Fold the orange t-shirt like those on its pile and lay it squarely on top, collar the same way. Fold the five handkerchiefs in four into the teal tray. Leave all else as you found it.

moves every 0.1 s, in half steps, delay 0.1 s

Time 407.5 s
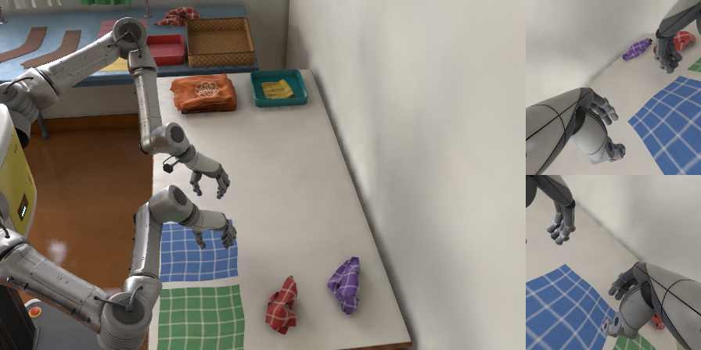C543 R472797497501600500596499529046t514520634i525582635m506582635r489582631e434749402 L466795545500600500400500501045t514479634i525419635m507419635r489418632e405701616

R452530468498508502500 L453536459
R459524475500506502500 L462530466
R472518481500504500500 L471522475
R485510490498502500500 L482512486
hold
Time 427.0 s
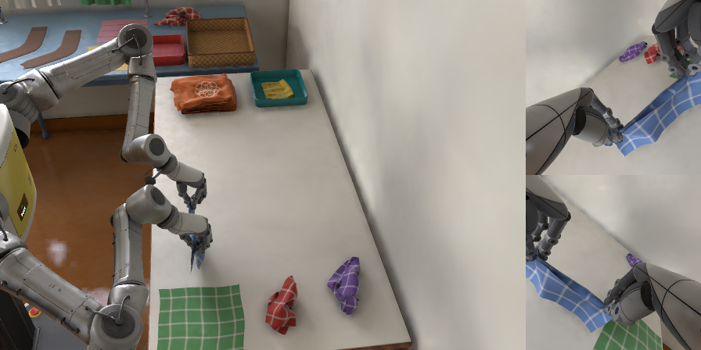C543 R462790489500600500598500521000t518545633i526557635m506556635r489552632e431749394 L456792532500600500400500493000t517459636i527447635m508445636r489449632e411702609

Rt502518492 Lt504469488
Rt502518492 Lt504469488
Rt502518492 Lt504469488
Rt502518492 Lt504469488
Rt502518492 Lt504469488
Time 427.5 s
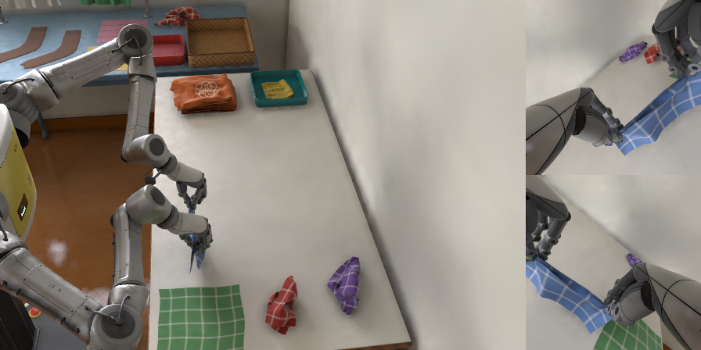C543 R462790489500600500598500521000t518545633i526557635m506556635r489552632e431749394 L456792532500600500400500493000t517459636i527447635m508445636r489449632e411702609

R498504498t502518492 L498506500t504469488
R500516498t502518492e498504500 L500516500500502498500t504469488
R502528500t502518492e496512500 L502526500500504498500t504469488
R504534501t502518492e494520501 L506532499500504500500t504469488
R510534501t502518492e496516502 L514532500t504469488
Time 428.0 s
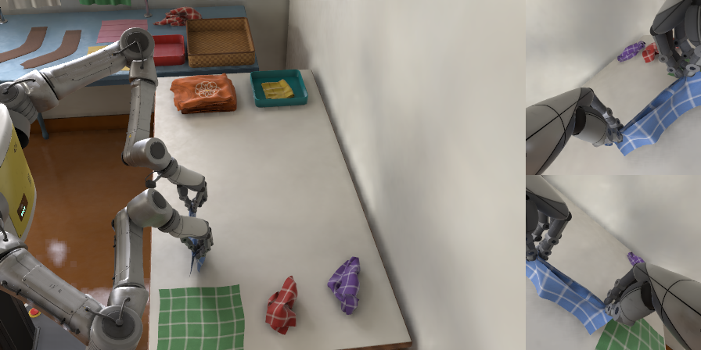C543 R463794489500600500598500521000t518546633i526557635m506556635r489552632e430751394 L457796532500600500400500495000t517459636i527447635m508445636r489449632e412705609

R516528500498498502500t502518492e499510504 L522524501500502502500t504469488
R527518503t502518492e501508508 L529518505t504469488
R537512506500500502500t502518492e505500511 L537512506500500502500t504469488
R541512507500500504500t502518492 L541510507499500504500t504469488
R541510505499500504500t502518492 L541508507499500504500t504469488
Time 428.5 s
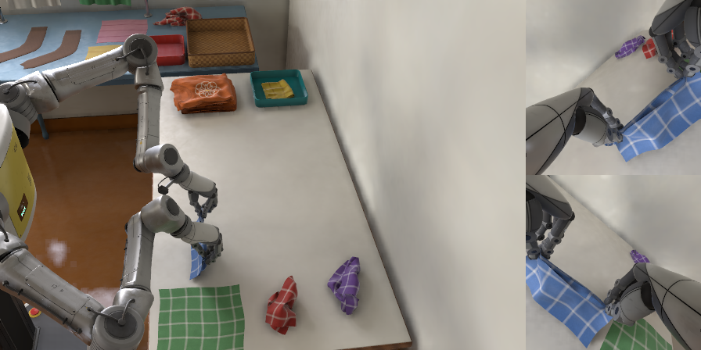C543 R470800490497600499598503521000t518546633i526557635m506556635r489552632e430753396 L465802533498600500400498496000t517459636i527447635m508445636r489449632e414709607

R541508505t502518492 L539508507500500504500t504469488
R539508505500500502500t502518492 L539506505500500502500t504469488
R539508505500500504500t502518492 L539506505500500502500t504469488e512502480
R539508505t502518492 L537508506500500502500t504469488e512500480
R539510503498500502500t502518492 L537510506499500504500t504469488
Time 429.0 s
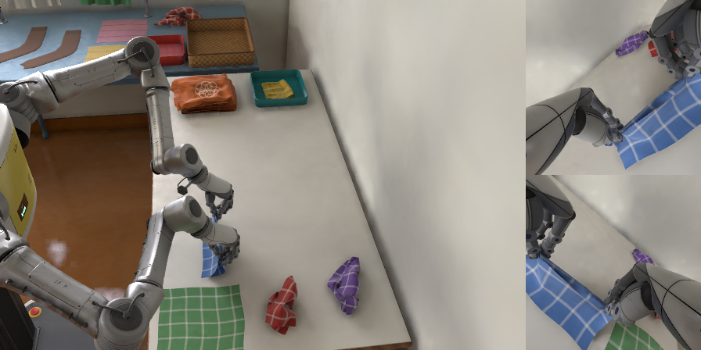C543 R483804491493600498597507521000t518546633i526557635m506556635r489552632e433752401 L477805534493600500400493496000t517459636i527447635m508445636r489449632e416709602

R537512506498500502500t502518492 L535512506t504469488
R535514506500500502500t502518492 L535514506500500502500t504469488
R535518504500500502500t502518492 L533518506500500502500t504469488
R535520504498500502500t502518492 L533518504500500502500t504469488
R533520504498500502500t502518492 L533518504500500502500t504469488
